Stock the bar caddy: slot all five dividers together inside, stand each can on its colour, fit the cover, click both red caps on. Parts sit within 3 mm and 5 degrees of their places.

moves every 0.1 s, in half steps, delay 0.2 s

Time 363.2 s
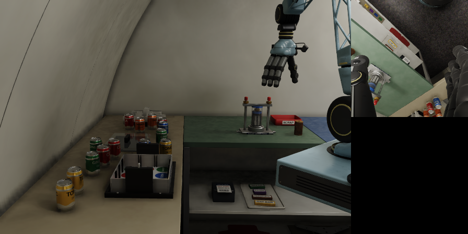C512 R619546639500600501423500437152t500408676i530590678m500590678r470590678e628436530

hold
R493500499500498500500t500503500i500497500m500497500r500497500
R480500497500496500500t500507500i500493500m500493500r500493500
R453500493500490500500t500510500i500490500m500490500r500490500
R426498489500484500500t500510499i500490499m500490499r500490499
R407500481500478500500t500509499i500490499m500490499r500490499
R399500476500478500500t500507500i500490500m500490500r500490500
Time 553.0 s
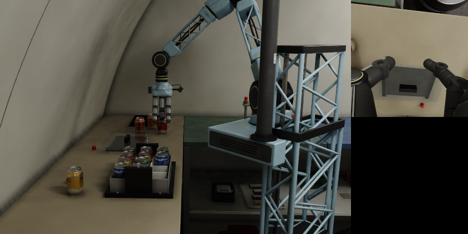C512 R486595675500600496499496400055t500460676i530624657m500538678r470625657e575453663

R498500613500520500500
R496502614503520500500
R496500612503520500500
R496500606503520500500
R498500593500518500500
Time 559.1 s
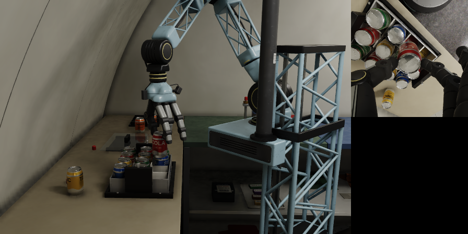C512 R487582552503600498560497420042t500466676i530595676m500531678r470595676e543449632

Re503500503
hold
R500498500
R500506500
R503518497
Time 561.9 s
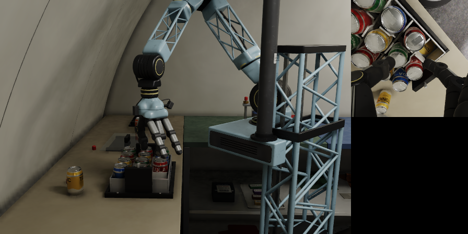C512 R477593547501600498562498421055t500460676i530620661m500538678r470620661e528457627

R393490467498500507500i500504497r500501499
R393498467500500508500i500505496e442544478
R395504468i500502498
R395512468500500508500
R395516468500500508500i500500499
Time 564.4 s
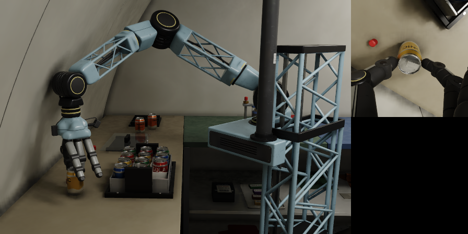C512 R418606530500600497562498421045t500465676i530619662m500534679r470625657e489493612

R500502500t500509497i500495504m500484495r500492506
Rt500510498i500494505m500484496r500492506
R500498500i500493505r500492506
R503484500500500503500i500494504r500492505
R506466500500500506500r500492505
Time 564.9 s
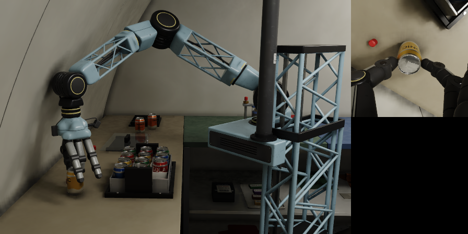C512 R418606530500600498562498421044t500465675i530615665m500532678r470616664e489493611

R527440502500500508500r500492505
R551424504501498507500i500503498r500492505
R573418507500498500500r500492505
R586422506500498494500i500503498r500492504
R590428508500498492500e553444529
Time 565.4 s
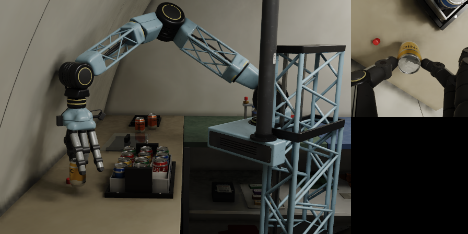C512 R422597530495600498562501421044t500465676i530604673m500532678r470604672e496484613

R595432506500496492500
R603444506
R609458509500496497500
R614468507500496497500
R616474508500496497500
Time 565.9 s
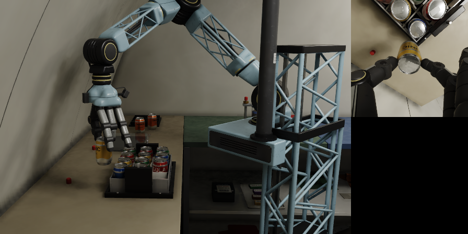C512 R445579532499600497564498423044t500465676i530605673m500532678r470596676e511468619

R614488510500496497500
R614504510500494497500
R607524508e547474508
R593540508500496497500
R561546506
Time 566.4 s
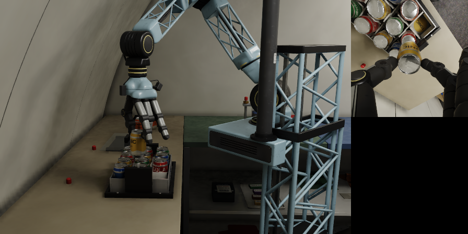C512 R474575533499600497567499426044t500465676i530605673m500532678r470596676e530453622

R530540502
R507524499
R501508501
hold
hold
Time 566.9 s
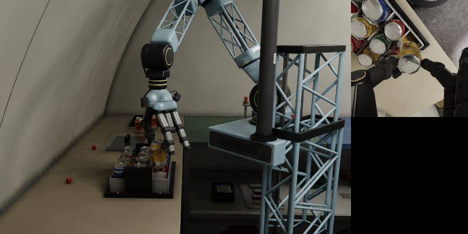C512 R487584534500600498568498427044t500465676i530605673m500532678r470596676e533452622

hold
R502512496
R504528496503500500500
R504556496
R501572499501500501500
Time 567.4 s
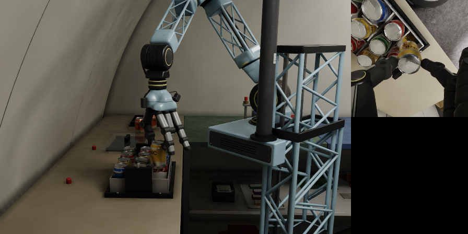C512 R487585534500600497568498427044t500465676i530605673m500532678r470596676e532452622

R500574500
R500564500
R500546500
R501528501t500508498m500489497r500499500
R500510500t500503499i500501499m500496499
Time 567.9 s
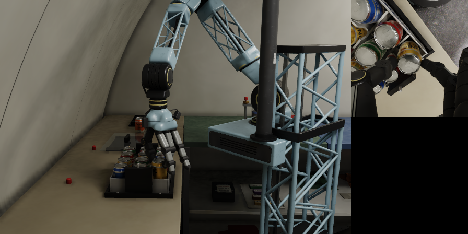C512 R488601534500600499568499427044t500465676i530605673m500532678r470596676e522458616

Rt500499500i500501500m500501500r500501500
Rr500501500
Rt500499500i500502499m500501500
Rt500499500m500501500
Rt500497500i500501500m500503500r500502499
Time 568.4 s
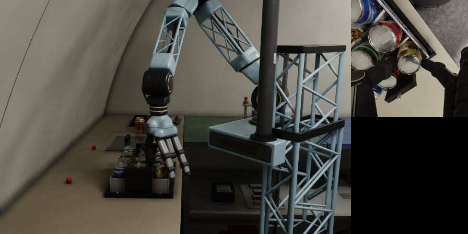C512 R488605534500600499568499427047t500464676i530604673m500534678r470596676e520459615

Ri500501500
R501492501
R501476501i500509494r500513493
R497460508t500497500i500512491m500503500r500518489
R494448520500504500500t500493500i500514489m500507500r500518489
R485454545500508500500t500490500m500509500r500514489
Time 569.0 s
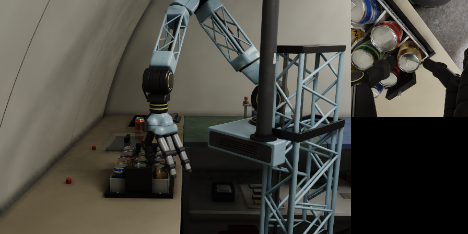C512 R488602534500600499568499427053t500461676i530611669m500537678r470605672e521458616

R477472577500514500500t500489500i500509493m500511500r500509492e541484549
R468490600501518499500t500490500i500508493m500510500r500506495e537492559
R465496608501518499500t500493500i500508493r500504497e536494557
R465494608501518499500i500505496
R465494608500518500500i500505496
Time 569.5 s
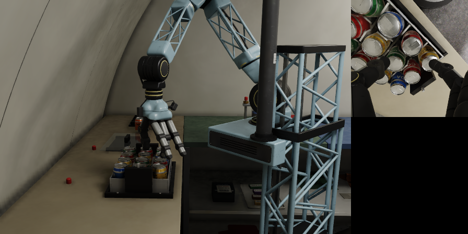C512 R482594550500600499560499420079t500448676i530620662m500550678r470624658e532453626

R464496610501520501500
R465496608501520501500
R467494607503518500500
R465494608501518499500
R465496608501518499500
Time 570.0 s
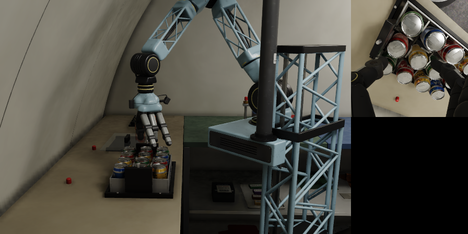C512 R473593578500600499546499411083t500446676i530623658m500552678r470624657e541452638

R465496608501518501500e522510543
R467496610501518501500i500502498
R464496610501520501500
R465502608503520500500
R465512605503518500500
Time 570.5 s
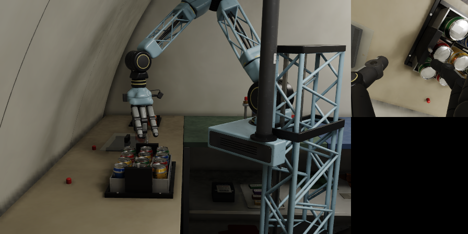C512 R464592605500600499532499405083t500446676i530623659m500552678r470624657e547455649

R465522605503518500500i500503497
R465526605501518501500
R467526604501518501500
R467526604501518501500
R465528605503518500500e486538544
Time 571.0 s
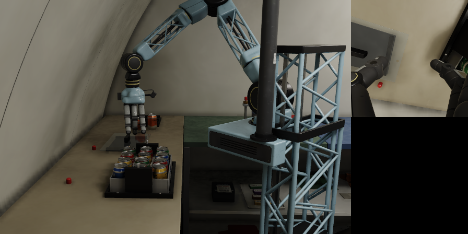C512 R455596632500600499516499401083t500446676i530622659m500552678r470624657e547460659

R465528605503518500500
R467528604501518501500
R467526601501518501500
R473522584501514501500
R479516562501510501500
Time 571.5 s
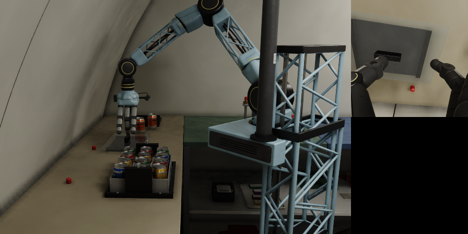C512 R447603659500600500500500400083t500446676i530622659m500552678r470624657e543470670

R489508535501506501500
hold
hold
hold
hold
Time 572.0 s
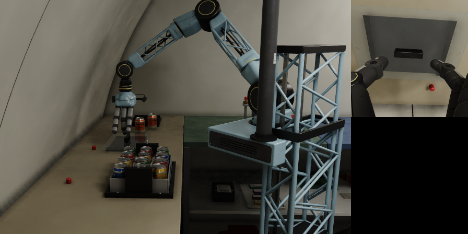C512 R443606670500600500494500400083t500446676i530622659m500552678r470624657e541475675

R500512500
R500524500500502500500
R500542500
R501550501t500502500i500502498m500498500
R501546501t500505500m500495500
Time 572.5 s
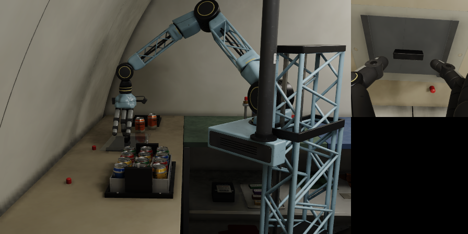C512 R443609670500600500493500400083t500446676i530622659m500552678r470624657e540476675

R500530500t500509500m500491500
R500514500t500511500i500503497m500489500
Rt500512500m500489500
Rt500498500m500494500
Rt500503499i500503498m500492499r500498501
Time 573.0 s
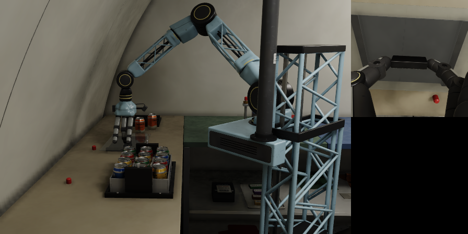C512 R443617670500600500493500400067t500454676i530621660m500544678r470624657e537480676

Rt500509498i500499501m500484497r500493506
Rt500515497i500494505m500479495r500493506
Ri500492506r500492506
Rt500516498i500491507m500478496r500492506
Ri500493505r500492506
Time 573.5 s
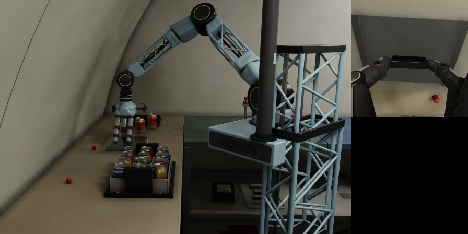C512 R443618670500600500493500400064t500454675i530618663m500542678r470618663e537480676

R501490499t500515498i500492505m500478495r500492505
R502474496i500495503r500492505
R505454479i500495503r500492505e516476488
R512440452i500494503r500492505
R520434425
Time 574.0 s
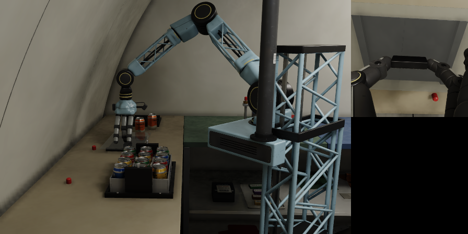C512 R443615670500600500493500400064t500455676i530607671m500542678r470606671e538479676

R525434407i500495502
R526436400i500495502r500499500
R526440400i500495502
R528442399499498499500
R528446399i500497501r500497501e519458451
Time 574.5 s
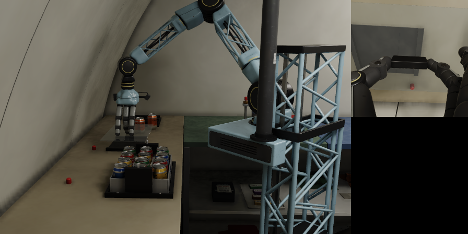C512 R448599649499600501493500400064t500455676i530598675m500542678r470598675e543466666

R528458396e514464454
R529476389e504470452
R529490386e497476450
R531496385500498500500e493480452
R531498387e491482453
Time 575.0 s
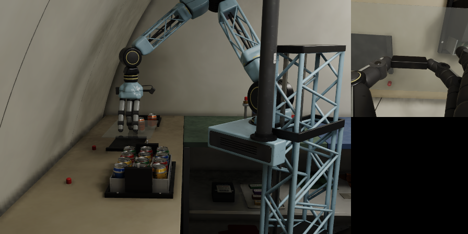C512 R455589623500600500494500400064t500455676i530594676m500542678r470596676e547456652

R532498386
R529498386
R529498386
R529498386499498499500
R531498385
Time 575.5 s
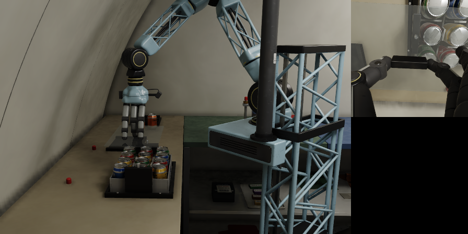C512 R463589594500600501494501400064t500455676i530594676m500542678r470596676e545451639

R531498387
R529498392
R525502407499498501500
R518508432
R511508465
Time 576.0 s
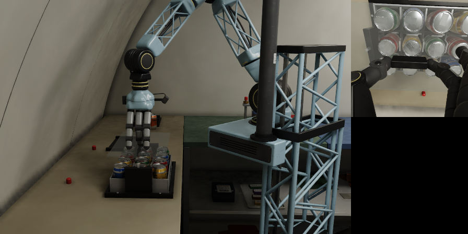C512 R471589565500600501495501400064t500455676i530594676m500542678r470596676e540449626

R505504487
hold
R500498500
hold
hold
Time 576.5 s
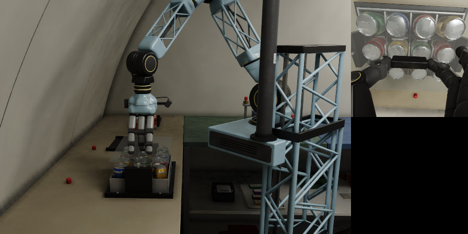C512 R473591558500600500496500400064t500455676i530594676m500542678r470596676e537449622

R499498501
R497500503
R497504503
R499510501
R501514499
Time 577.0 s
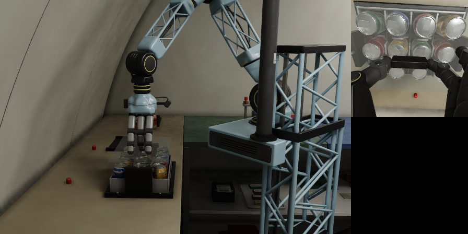C512 R472591559500600500496500400064t500455676i530594676m500542678r470596676e537449622

R501516499
R500518500
R500518500t500511499m500483497r500499500
R500512500t500504499m500494499
Rt500499500m500501500r500501500
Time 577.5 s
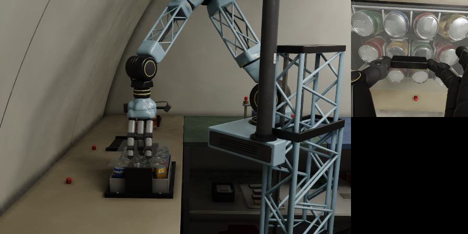C512 R472596559500600500496500400064t500455676i530594676m500542678r470596676e534451622

R501500501r500501500
hold
Rt500499500m500501500
Rt500497500i500502499m500503500r500502499
Rt500493500i500511495m500507500r500511494
Rt500492500i500517491m500508500r500517490
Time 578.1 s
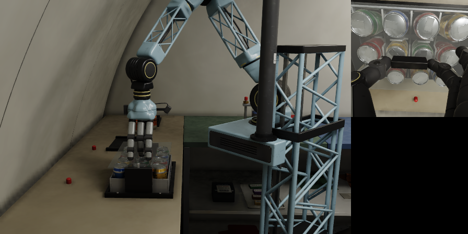C512 R472596559500600500496500400069t500453676i530594676m500545678r470596676e533451622

Rt500495500i500517490r500519488
Ri500516489m500502500r500516488
R500490500i500513491r500511491
R500474500t500501500i500510492r500508494
R500450500t500504500m500496500
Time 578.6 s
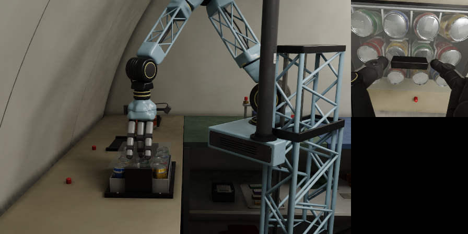C512 R472596559500600500496500400083t500446676i530617663m500552678r470619662e533451622

R498428504t500507500m500493500e548476507
R488436520t500510500m500490500e542482512
R472464540500500503500t500511500m500489500e524494522
R455498563t500512500m500488500
R443516579498498504500t500512500m500488500
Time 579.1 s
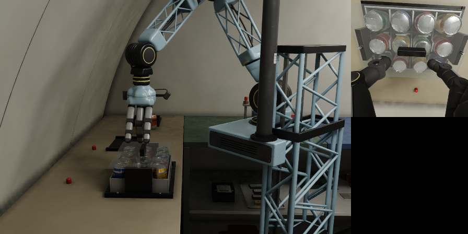C512 R471583561499600500496500400068t500453676i530624657m500544678r470625657e542447623

R439526592498496504500t500512500m500488500
R436526595500498506500t500504500m500497500
R436526592501498507500t500505499i500498502m500493498r500499501
R436526592500498508500t500502500i500501500m500498500r500500499
R436526592498498507500t500505500m500496500
